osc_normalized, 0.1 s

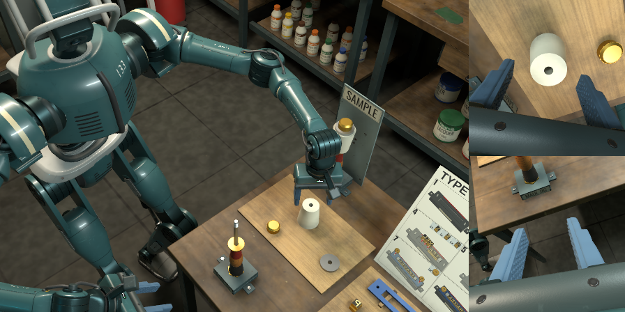R 507 -234 164, 24 72 -65, 95 -32 0, 46. L 594 221 102, 0 -1 -100, -75 -66 1, 72. Base. Camera 930 -503 1168, -41 50 -76, 77 63 0

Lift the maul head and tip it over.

[0.000, 0.000, 0.000, 0.000, 0.000, 0.000, 0.17, -0.001, -0.002, -0.059, 0.000, 0.000, 0.000, -0.31, 0.000, 0.000, 0.000]
